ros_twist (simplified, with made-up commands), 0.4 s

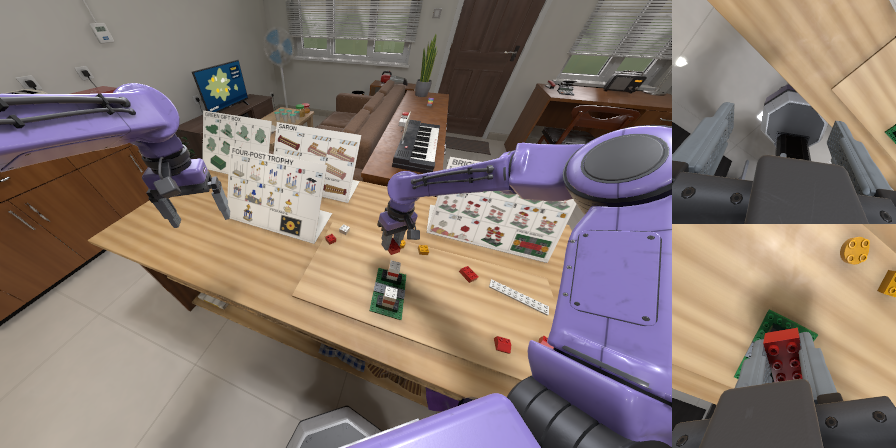R 526 -300 140, 1 0 -100, 13 -99 0, 31. L 560 178 334, 0 0 -100, 0 -100 0, 94. Base. Camera 129 -21 671, 69 -18 -70, -25 -97 0

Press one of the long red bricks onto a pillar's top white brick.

right_twist: {linear: {x: -0.086, y: -0.002, z: 0.007}, angular: {x: 0.00, y: 0.01, z: -1.07}}
right_gripper: {position: 0.000}
left_twist: {linear: {x: 0.000, y: 0.000, z: 0.000}, angular: {x: 0.00, y: 0.00, z: 0.00}}
left_gripper: {position: 0.094}
cmd_vel: {linear: {x: 0.000, y: 0.000}, angular: {z: 0.000}}
